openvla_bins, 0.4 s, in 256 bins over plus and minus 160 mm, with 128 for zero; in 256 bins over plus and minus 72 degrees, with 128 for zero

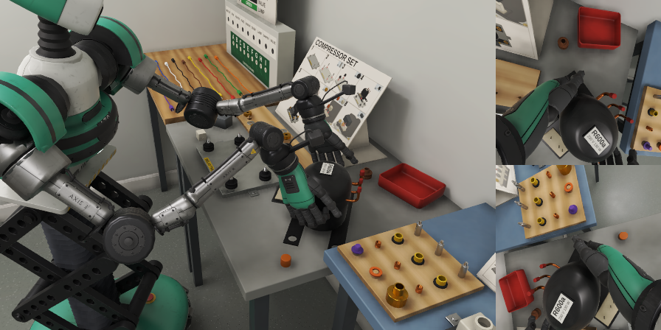R 177 71 957, 66 15 74, 1 98 -22, 0, tips 65 96 80, 24 81 104, 4 89 112, -14 85 108, -31 68 91. L 207 20 1035, 2 93 -37, -46 -32 -83, 0, tips 64 -95 80, 23 -80 104, 4 -91 113, -14 -84 107, -31 -69 91. Base. Camera 1485, -1 -84 -55

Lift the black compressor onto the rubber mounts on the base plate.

139 121 121 128 127 128 0 128 128 128 128 128 128 129 124 126 128 125 125 128 128 128 139 120 121 128 128 128 0 128 128 128 128 128 128 128 132 125 128 132 126 128 128 128 128 128 128
